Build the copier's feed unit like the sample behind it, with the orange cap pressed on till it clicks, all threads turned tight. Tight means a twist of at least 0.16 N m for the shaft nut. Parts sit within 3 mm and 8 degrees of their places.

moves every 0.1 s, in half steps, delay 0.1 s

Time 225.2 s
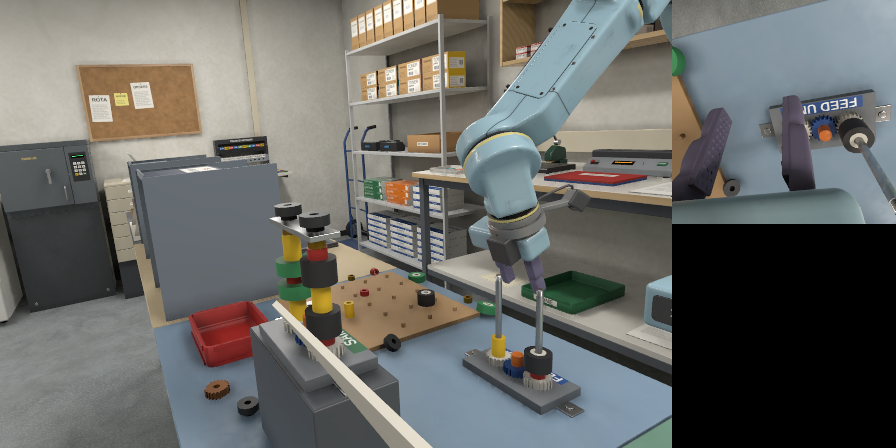C512 R564562398532593516545500410041e607458396

R491536605496500509500
R491536598496500509500
R494528579498500509500
R496520557500500506500
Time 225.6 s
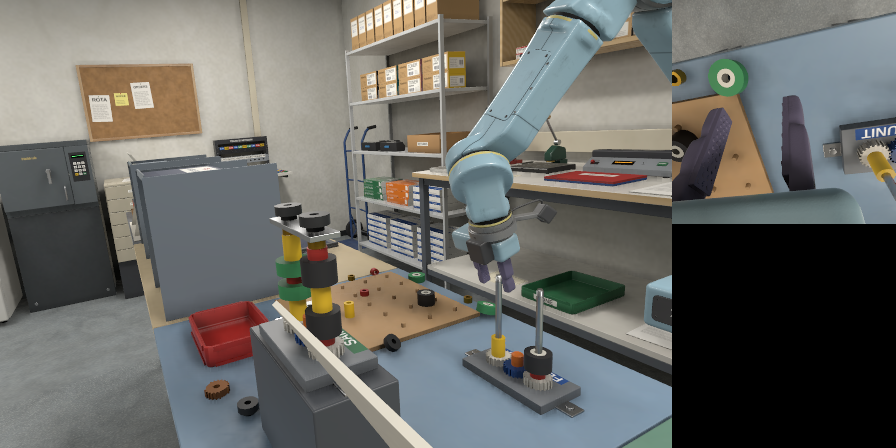C512 R562570420526596513544500410041e602458407

R498510528
R499504511
hold
hold
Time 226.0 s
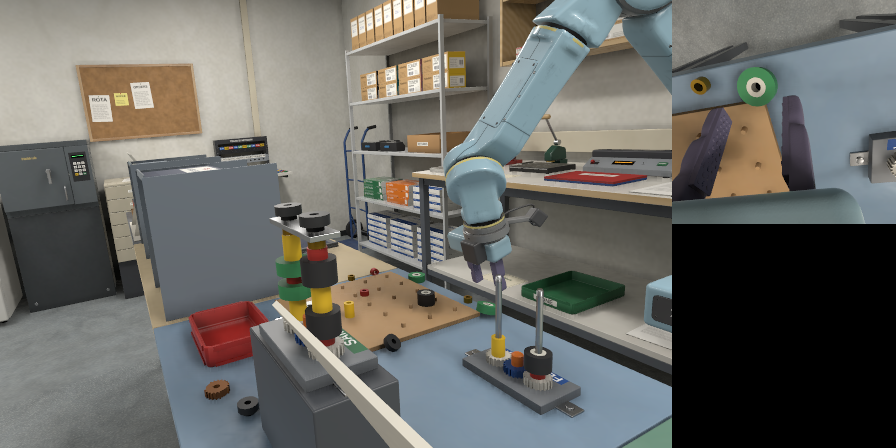C512 R562572425524596513544501410041e601459411

R504520507498500501500
R506538515498500499500
R504544515
R500542506
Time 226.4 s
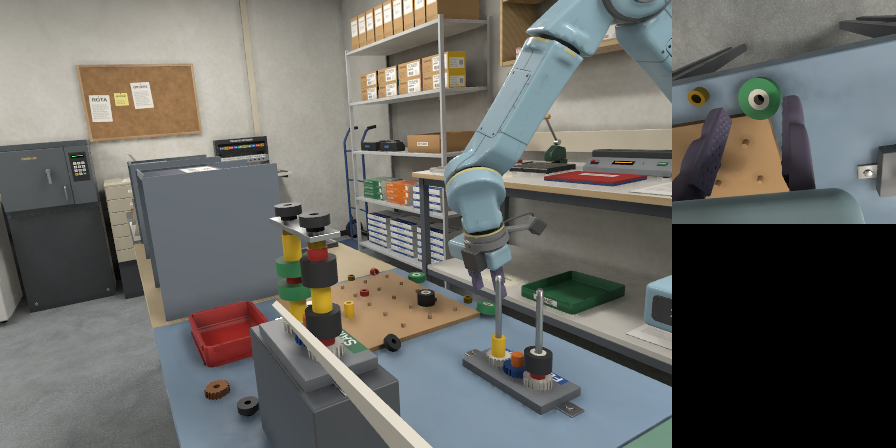C512 R563577427525596512544500410041e598461412

R496532501
R496522499
R498510499
R500504500
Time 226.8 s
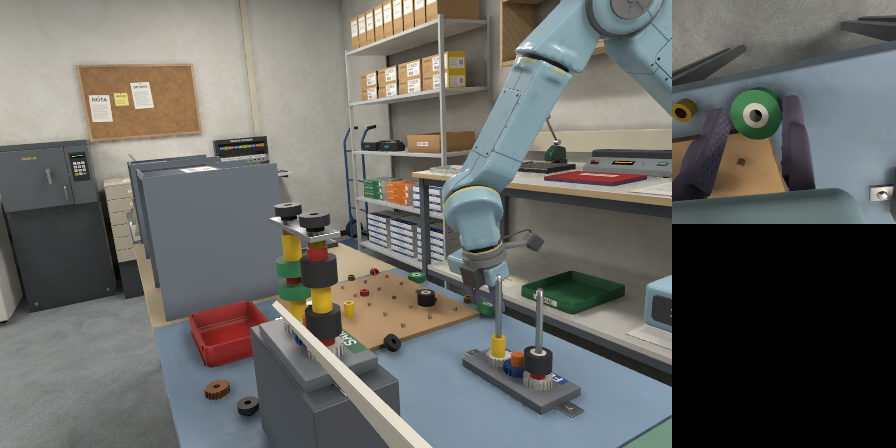C512 R562583428525596512544500410041e594465412

hold
hold
R500500500500500500460
R500500500498500501460
R500500500498500501460
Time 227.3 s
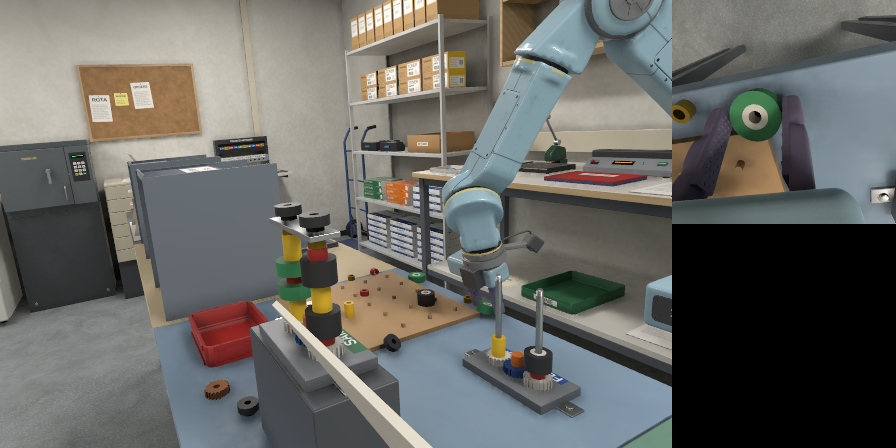C512 R562583428524596512544500410036e594466412

R500500500500500500500
hold
hold
hold
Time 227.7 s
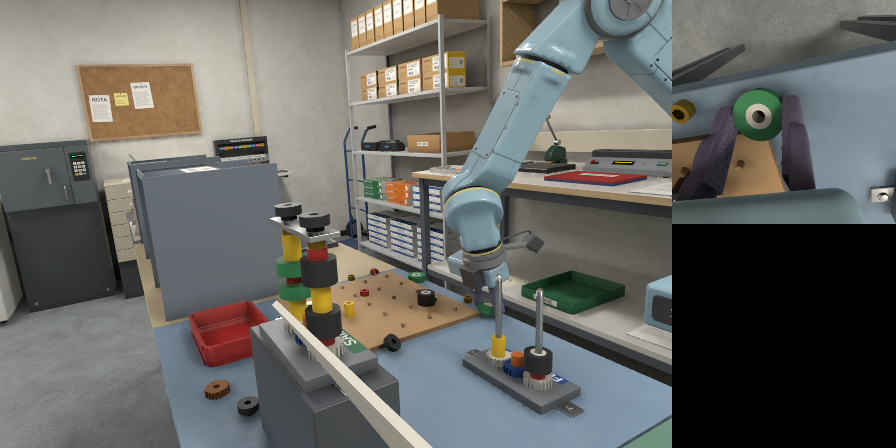C512 R562583428524596512544500410034e594466413

hold
R501476498
R502450493501500498500
R494434471503500495500
R480428445504500493500
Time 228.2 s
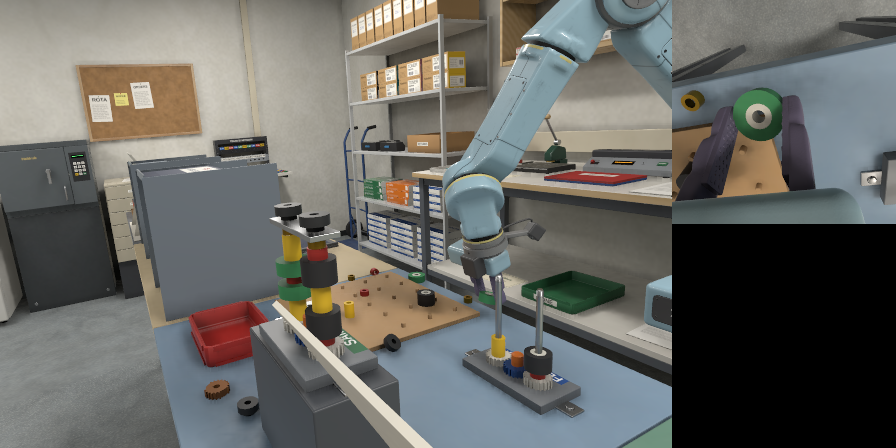C512 R562576426525596512544500410034e597463412

R473424427505498488500
R470420419504498486500
R467422414505500488500
R466424410507500488500
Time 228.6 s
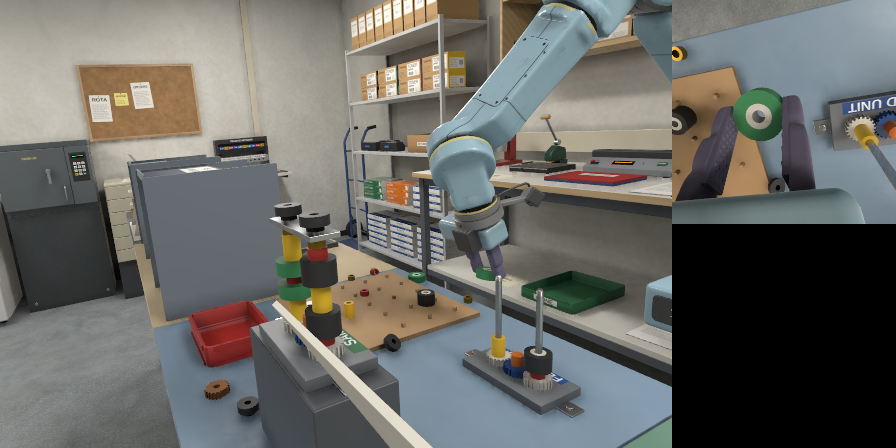C512 R556559410533593516545499411034e602459405

R465438406506500486500
R463454402504500486500
R464474404504500486500
R469492415505500488500
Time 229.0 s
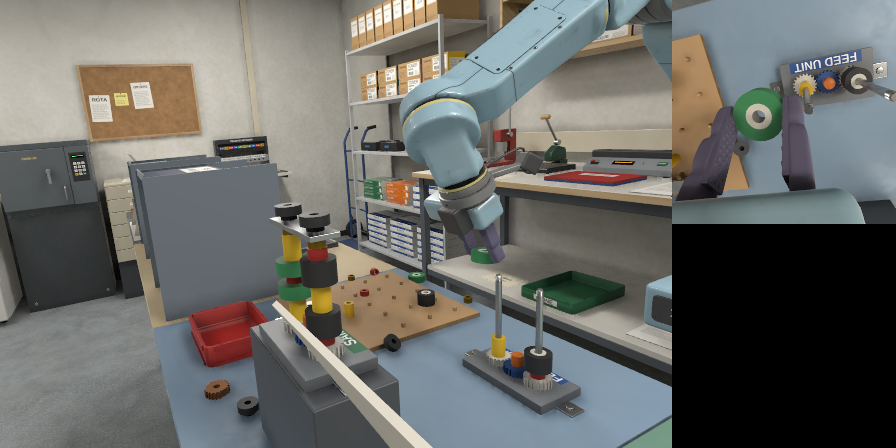C512 R547546388542588520545499411034e598467394

R481502449
hold
R500500500
hold
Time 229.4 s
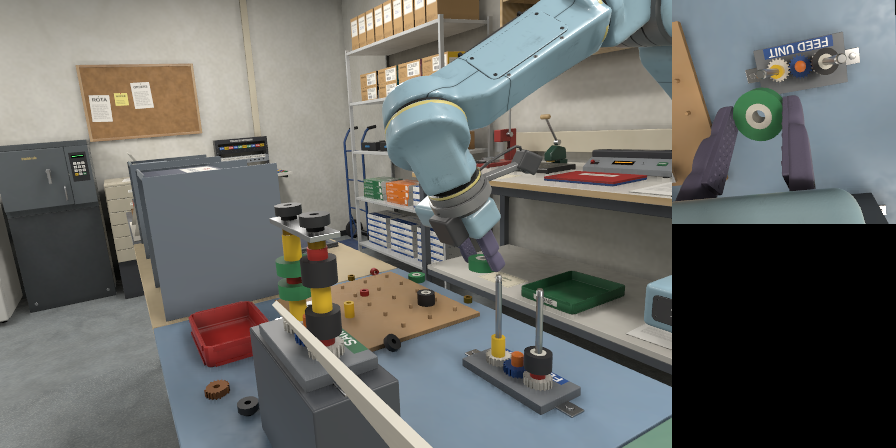C512 R545546381545587521545499410034e595471391

R502502501
R522506510
R537512519
R532512516
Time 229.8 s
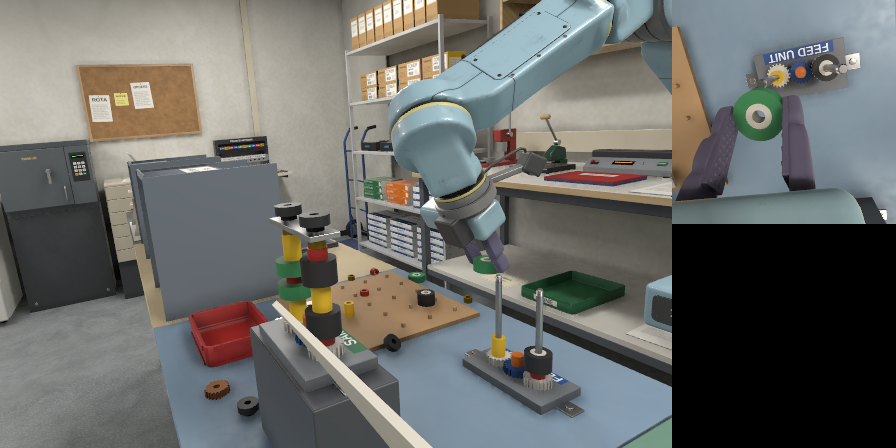C512 R548548382545587521545499411034e596470391

R515512508
R502514501
R500516500
R500516500
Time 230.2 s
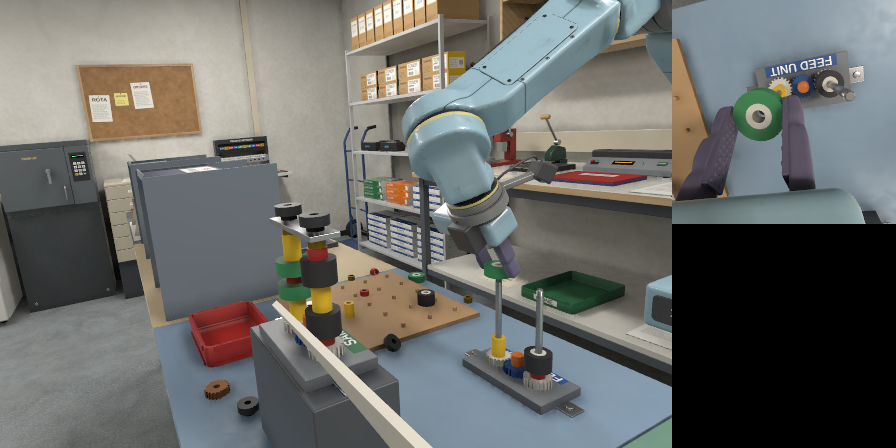C512 R551551384545587521545499410034e598468392

R500518500e497508490
R500528500
R499540498
R498554499
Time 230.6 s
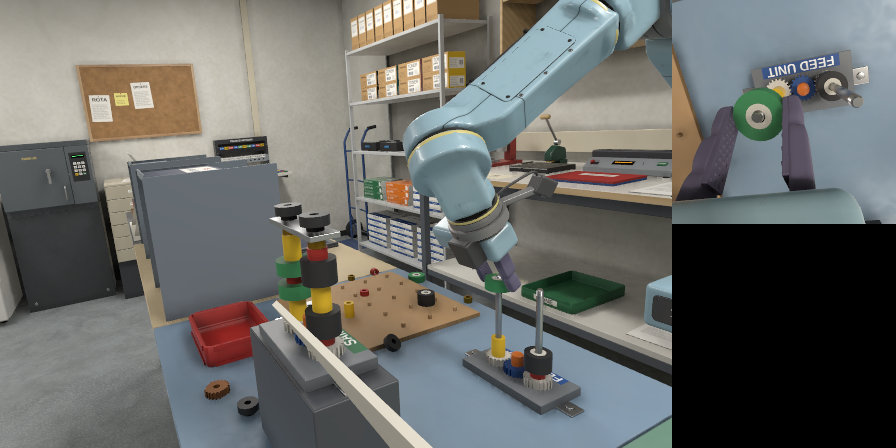C512 R551556384545587522545499411034e597470390

R500562500
R500558500
R500552500
R500536500
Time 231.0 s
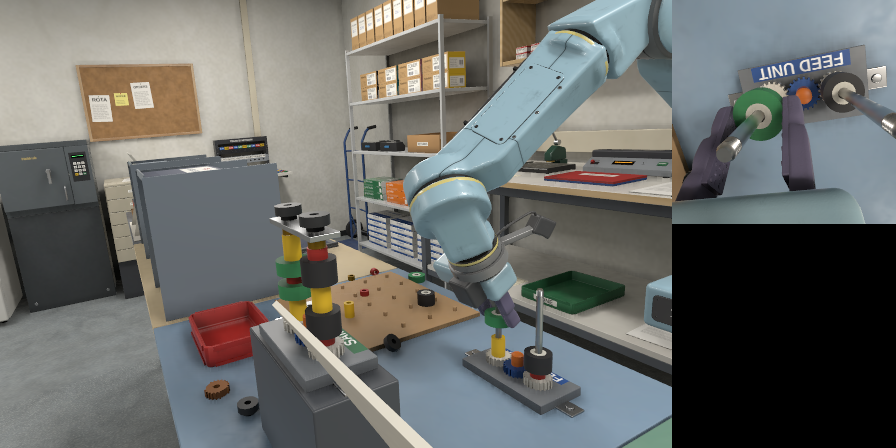C512 R551568384545587521545499411034e593475388

R500522500
hold
hold
hold
R500502500500500500510
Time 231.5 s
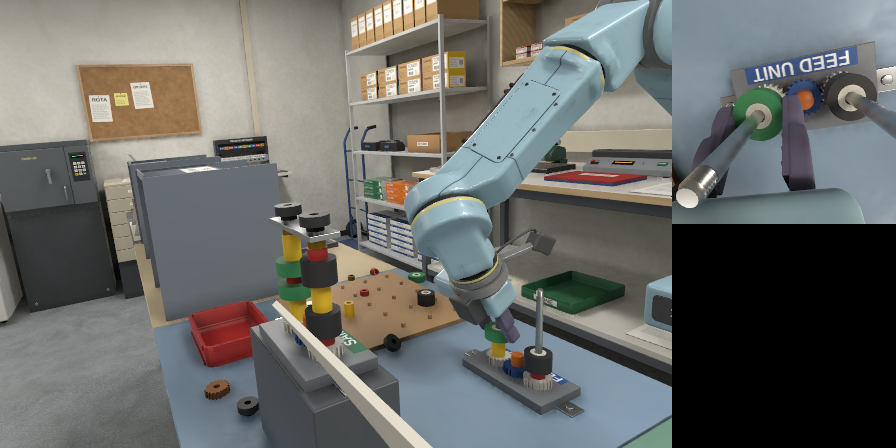C512 R551572384545587522545499411034e591478388

R500502500500500500505
hold
hold
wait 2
R490484493
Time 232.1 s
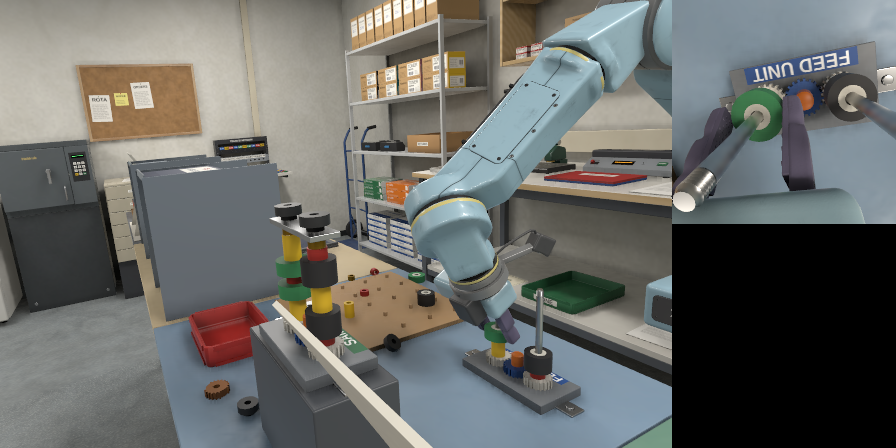C512 R551572384545587522545499411039e591478388

R476468490
R459464503500492500500
R443470527500484500500
R428486554500474500500
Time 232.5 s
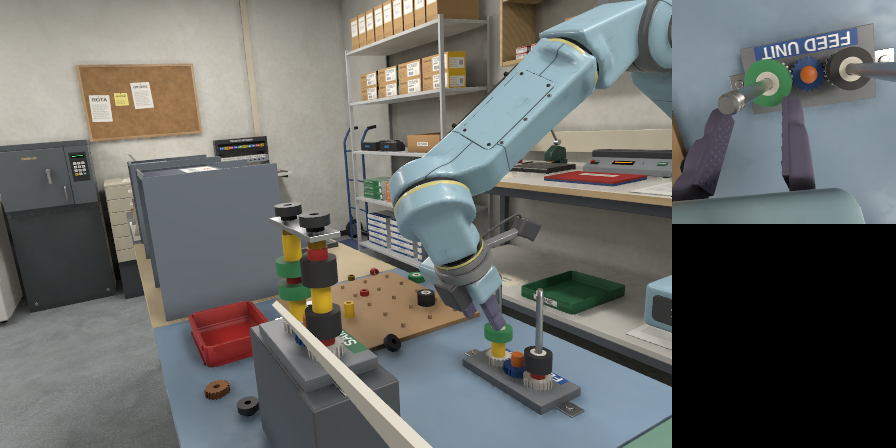C512 R545566384544587523548499412039e591479388

R421500579500466500484
R418510590500464500500
R415510593501462502500
R415510593502462501500
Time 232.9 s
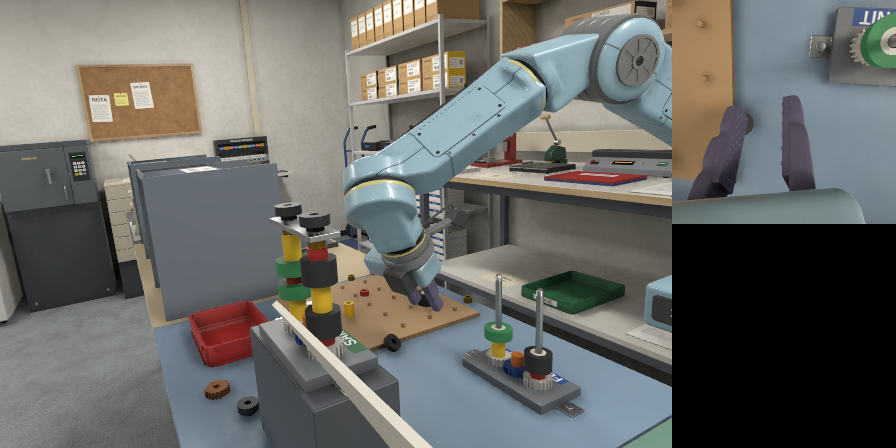C512 R527566401537587533568499427023e583486395

R417510593502462501500
R417510593500462500500
R421508587500464500500
R435508571501472502500
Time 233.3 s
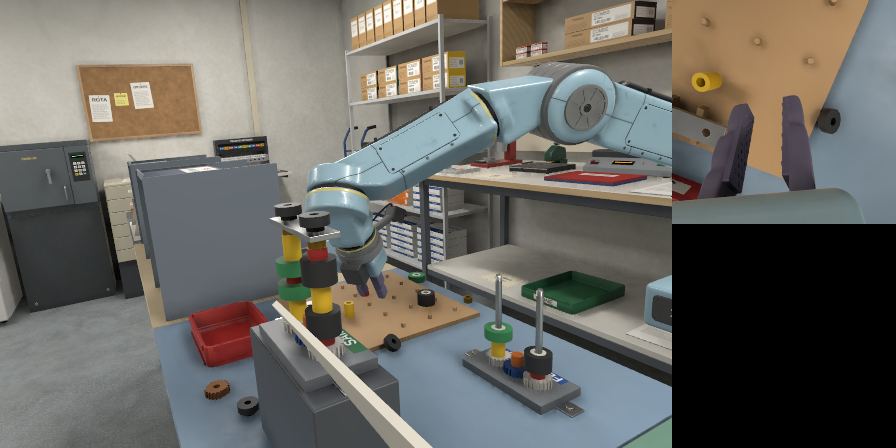C512 R510568421526587542586499448023e575498404

R450506552501478502500
R473502529
hold
hold
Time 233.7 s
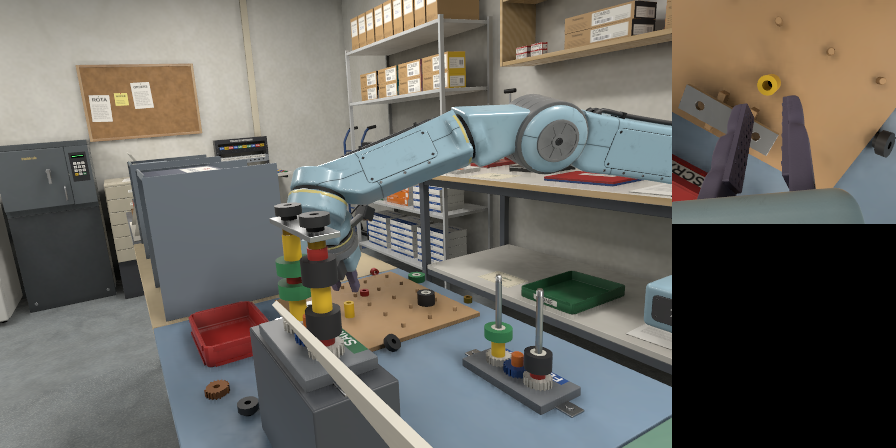C512 R501569430520587545591500460023e571508411

hold
R501518512500498500500
R502534522
R502540522
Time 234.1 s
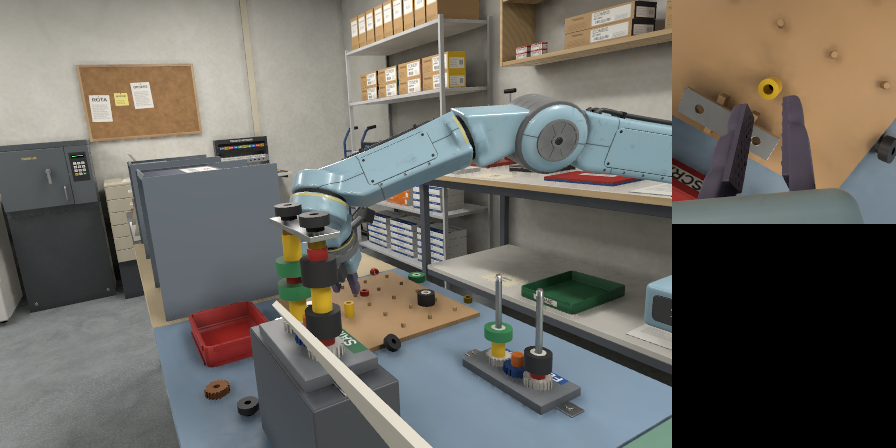C512 R501571432520587546592500460023e571508411

R501538512
R502530506
R501524502
R500512500
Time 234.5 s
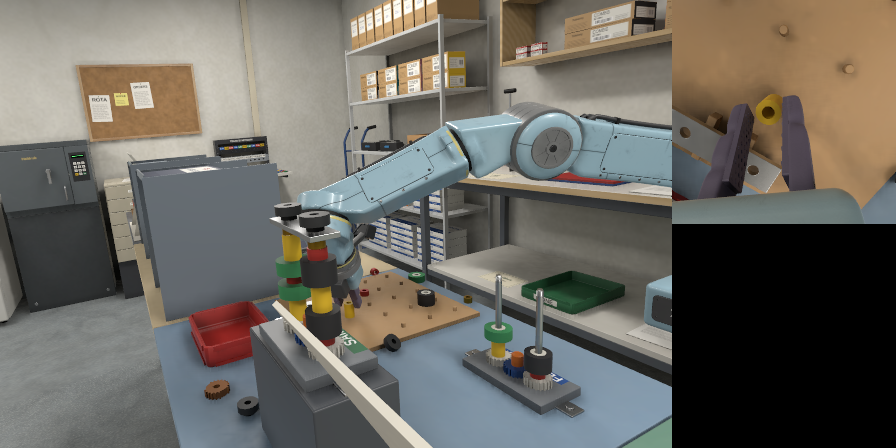C512 R502579434520587546592500460023e570511413

hold
hold
R500500500500500500476
R500500500
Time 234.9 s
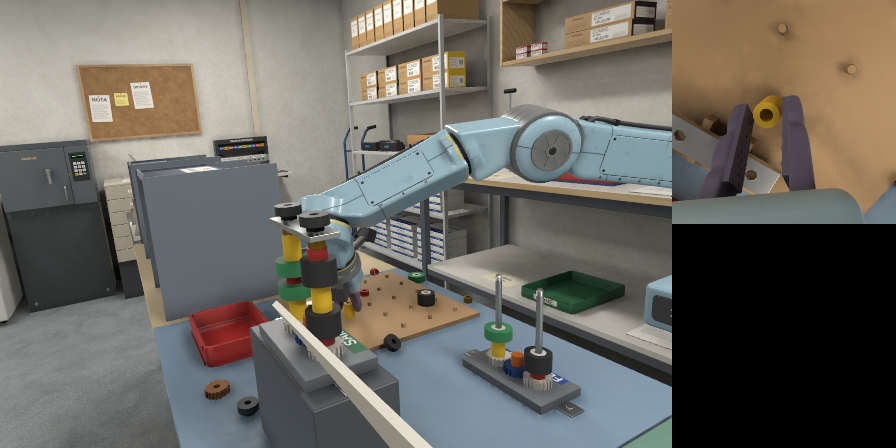C512 R502580434520587546592500460023e570511413

hold
hold
hold
hold
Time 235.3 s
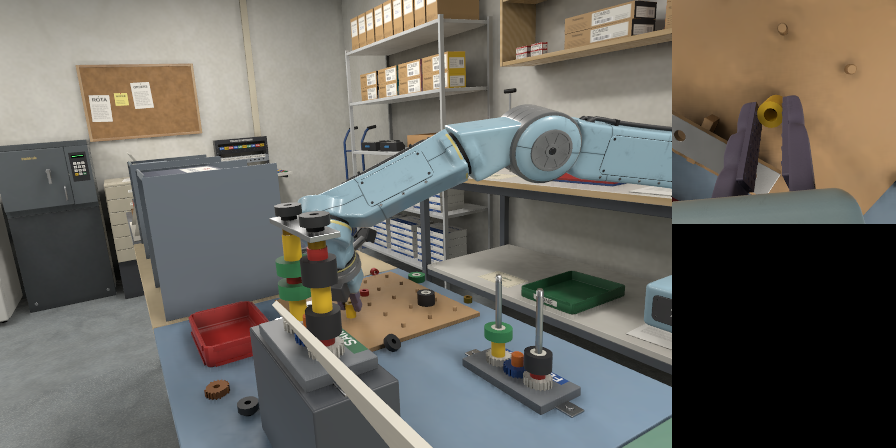C512 R502580434520587546592500460016e570511413

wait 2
R503476497
R509452489500504500500
R531446462500512500500
R551456433500520500500
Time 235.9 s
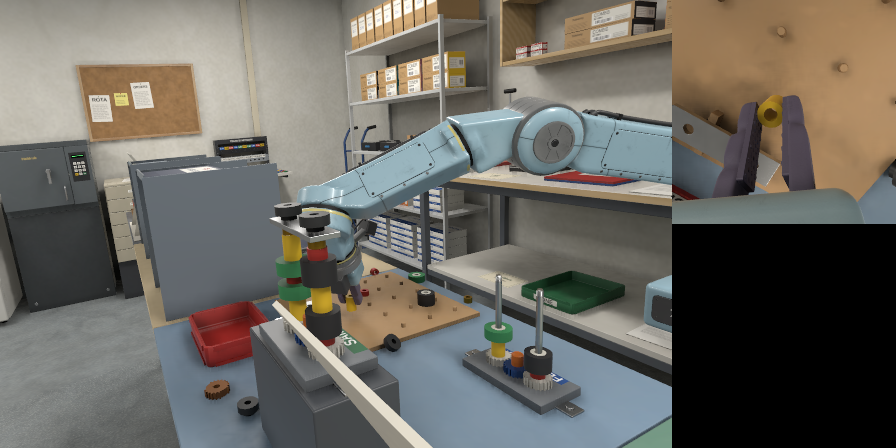C512 R503575433520587545591500459016e571508412

R567458414500526500500
R574458410500528500500
R575460407499530498500
R577458405499530498500
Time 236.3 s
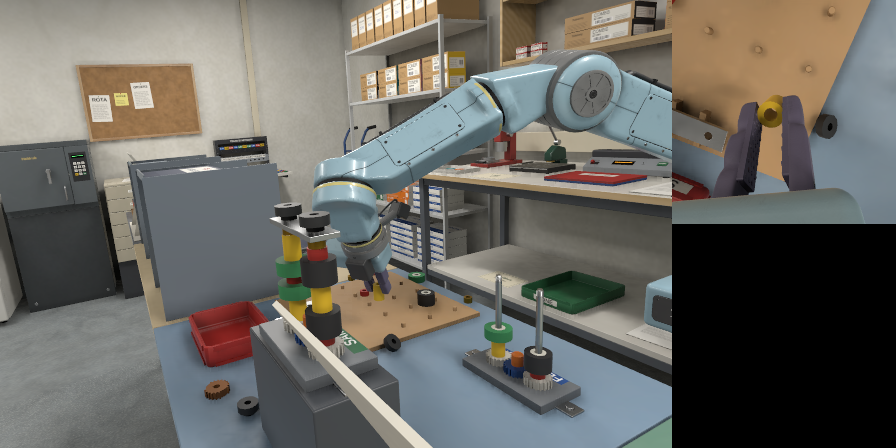C512 R518564415528587540581500442016e580489401

R577458405499530498500
R575458406500530500500
R574458404500530500500
R575458406499530498500
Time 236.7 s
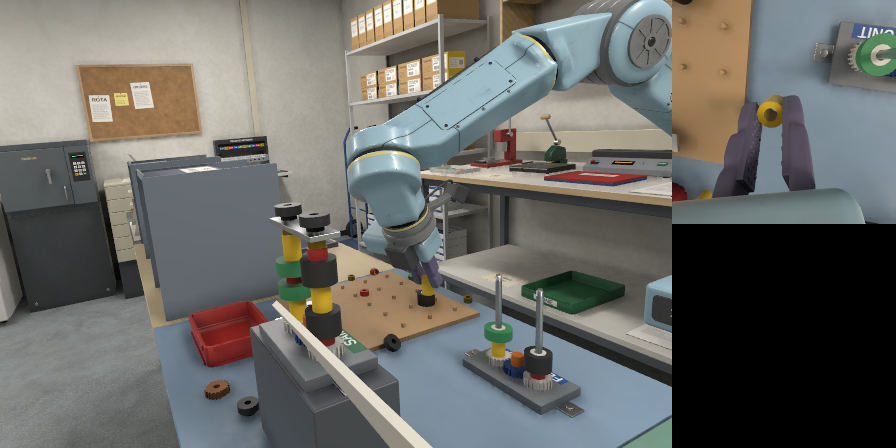C512 R534555394536587533567501425016e590478392

R575460407499530498500
R572462410499528498500
R559466425500522500500
R542476444500518500500
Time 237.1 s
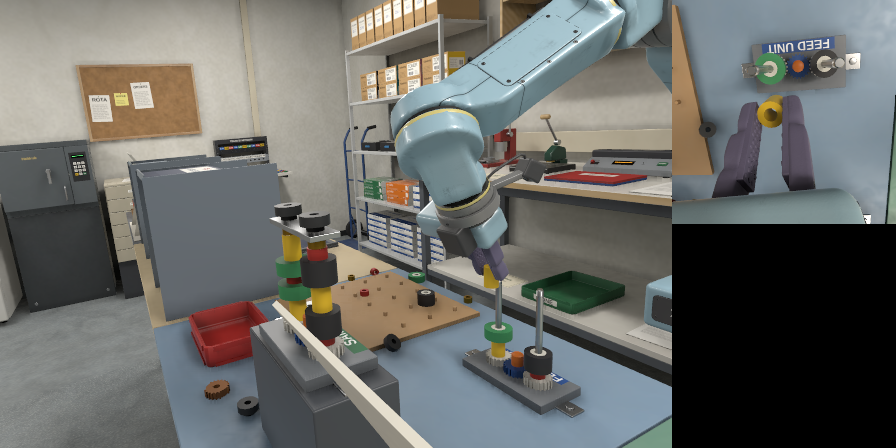C512 R549547375543587525550500413016e599470386

R521488473
R505496490
hold
R500500500
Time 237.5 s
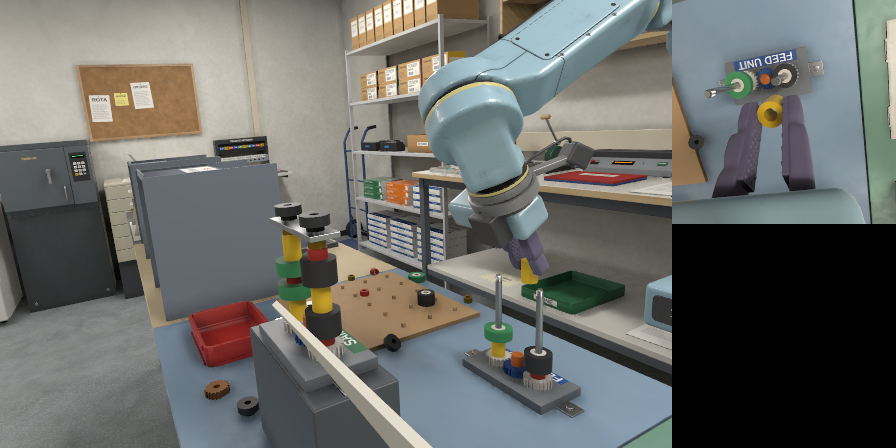C512 R553544370544587522545500411016e601468385

R502502501
R515506508
R525510514499500498500
R520512511
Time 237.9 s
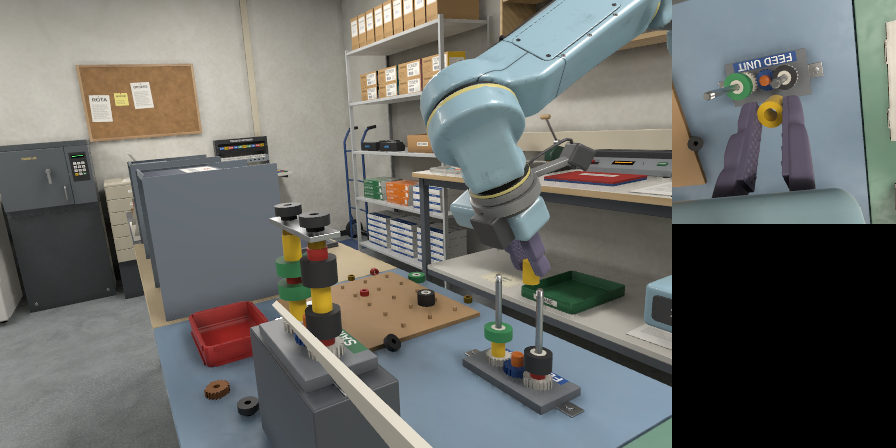C512 R554545370544587523545500411016e602467385

R510512505
R502514501
R500516500
R499520498
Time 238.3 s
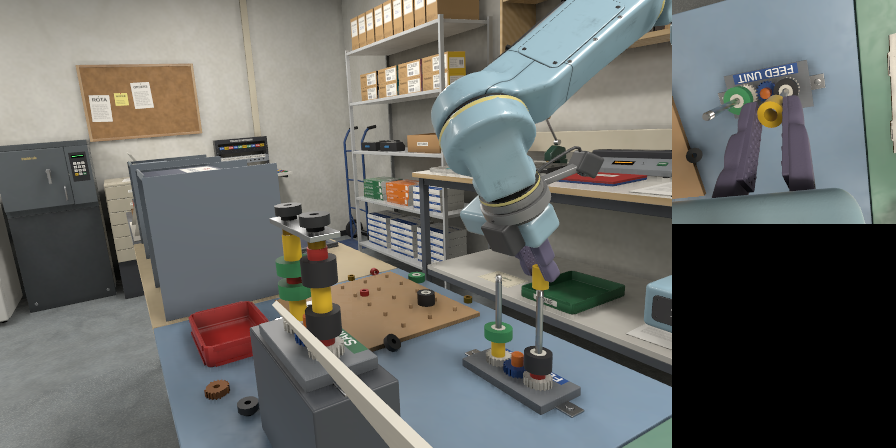C512 R557547372545587522545500411016e603466385

R500524500
R500542500
R500568500
R501592502
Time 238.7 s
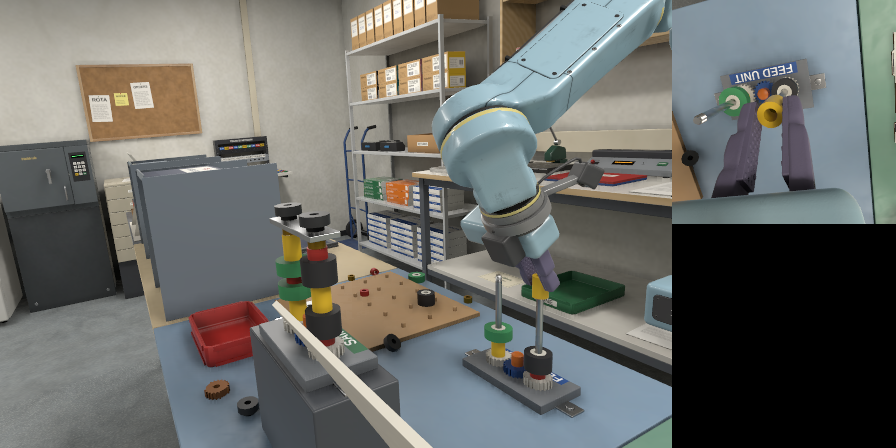C512 R557551372544587523545500411017e601468384

R500568500e483530484
R500544500e489522484
R500530500
R500512500
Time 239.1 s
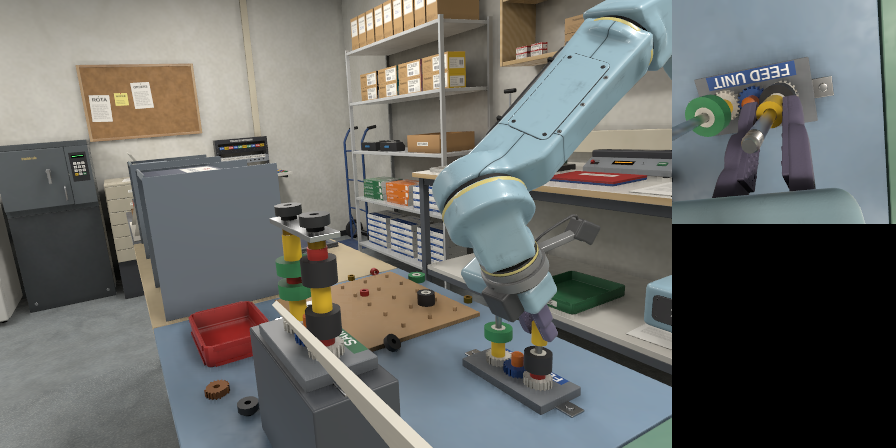C512 R557567372545586522545500411016e597475381

hold
hold
hold
R500500500500500500510
R500500500500500500505
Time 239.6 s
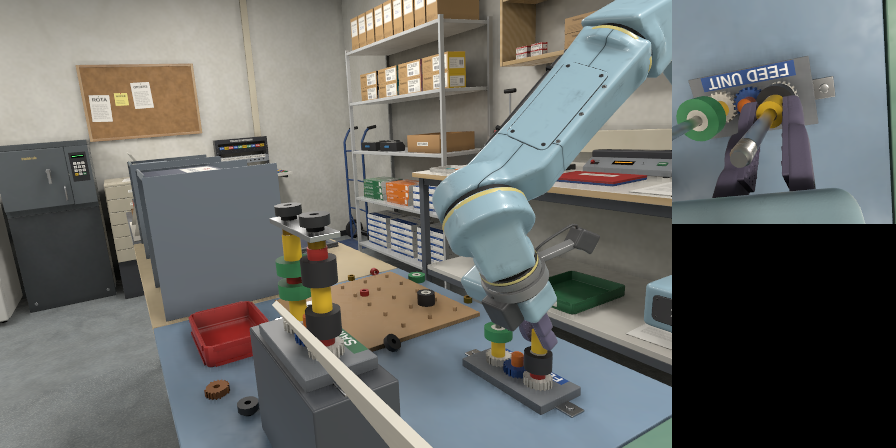C512 R557568372545587522545500411016e597476381

hold
hold
hold
hold
R490484493
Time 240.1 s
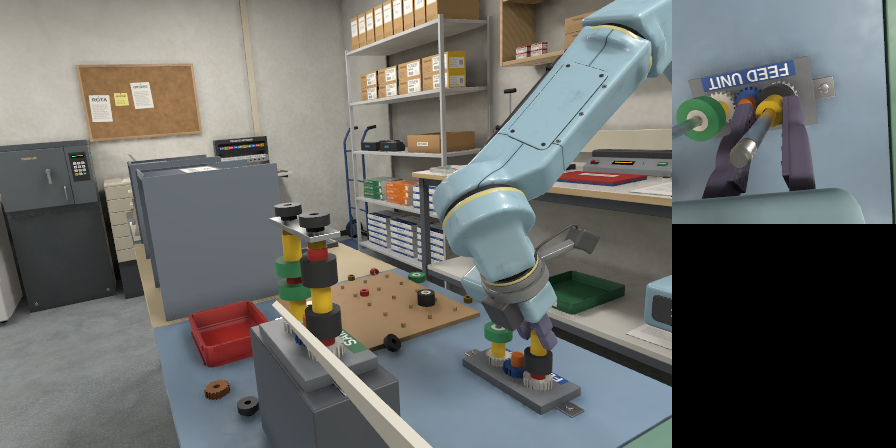C512 R557568372545587522545500411021e597476381

R476468490
R462466511500498500500
R452474541500494500503
R443490577500490500500
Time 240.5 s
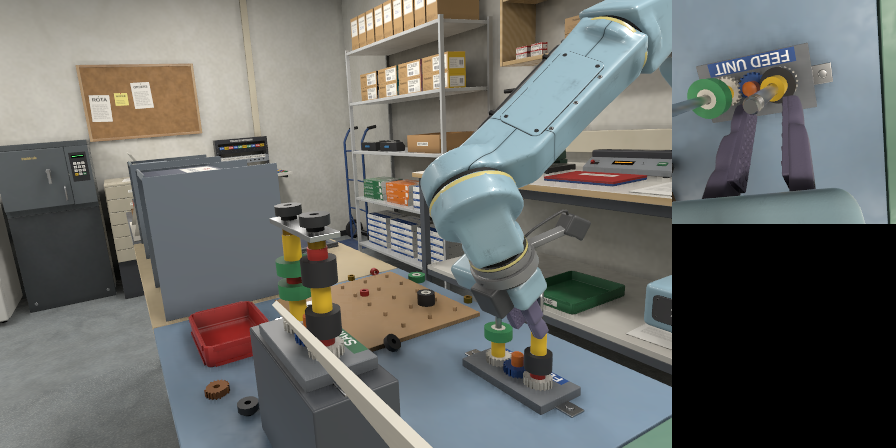C512 R553563372545587523545500411021e596476382

R443506600500488500500
R440514611500488500500
R440516611500486500500
R440514611501486502500
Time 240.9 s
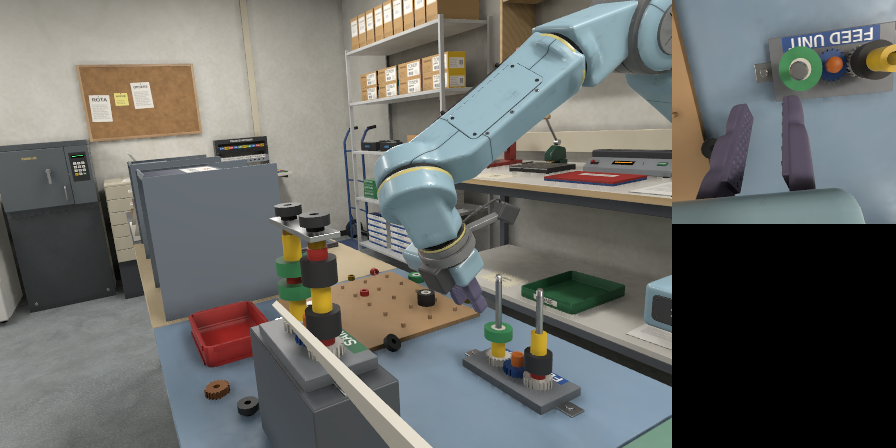C512 R540563391543587526552500415024e589480391

R441514613501488502500
R441514613500488500500
R442516610500486500500
R440514611501486502500
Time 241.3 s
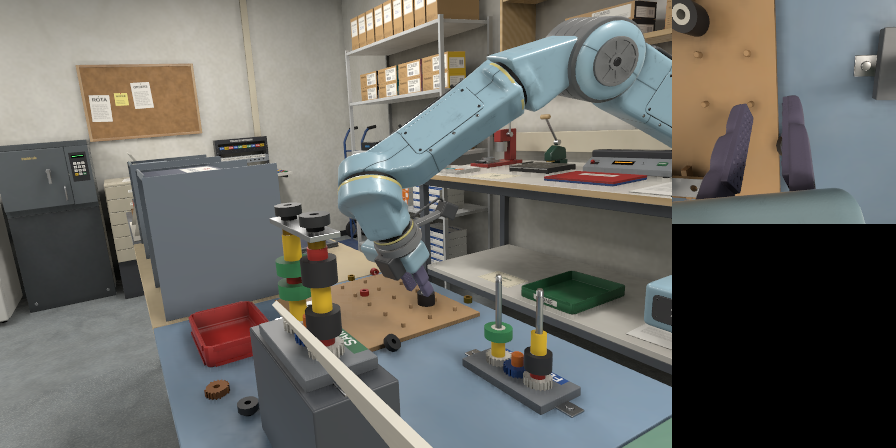C512 R528566415540587530560500420024e581487403

R442514610501486502500
R442514610500488500500
R445514605500488500500
R453512589501490502500
